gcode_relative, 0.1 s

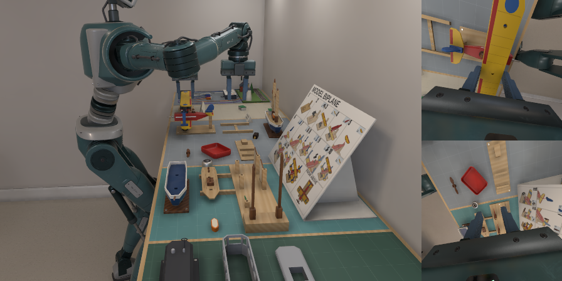R 372 -355 232, -2 1 -100, 95 -30 -3, 40. L 307 42 157, 1 1 -100, -95 30 -1, 48. Base. Camera -113 -1417 500, 32 88 -34, 94 -35 -2

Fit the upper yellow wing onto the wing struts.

T2 G91 G1 X-1.6 Y-1.5 Z-2.2 A0.0 B0.0 C0.0 S40.7
